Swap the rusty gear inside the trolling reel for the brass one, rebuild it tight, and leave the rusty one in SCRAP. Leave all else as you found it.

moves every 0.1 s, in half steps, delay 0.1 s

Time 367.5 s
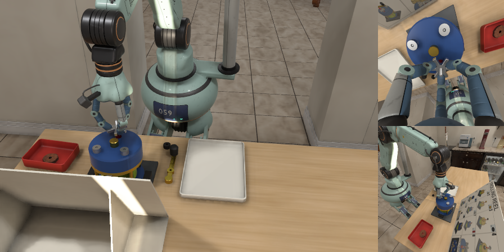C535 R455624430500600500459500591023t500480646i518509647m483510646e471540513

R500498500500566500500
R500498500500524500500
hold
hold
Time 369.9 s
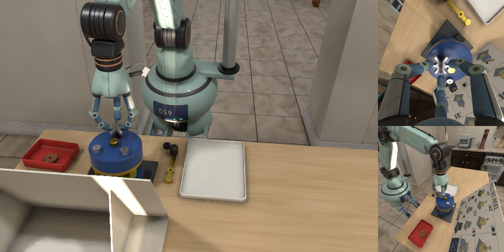C535 R455621430500600500518500402036t500474646i522513647m478513647e471540513

R500500500502384500500
R500500500500384500500
R500500500500384500500
R500500500502386500500
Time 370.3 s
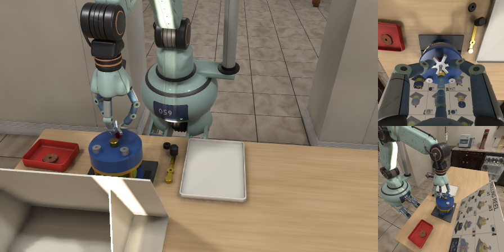C535 R455621430500600500581500442036t500474646i522513647m478513647e471540513

R500500500502386500500
R500500500500390500500
R500500500500408500500
R500504500500436500500
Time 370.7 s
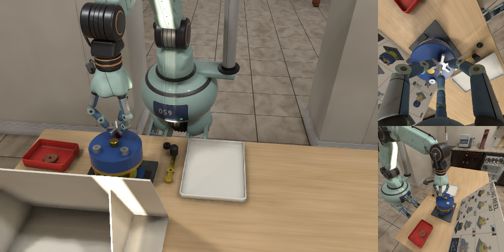C535 R455621430500600500595500531036t500474646i522513647m478513647e471540513

R500512500500466500500
R500518500500490500500
R500514500
hold
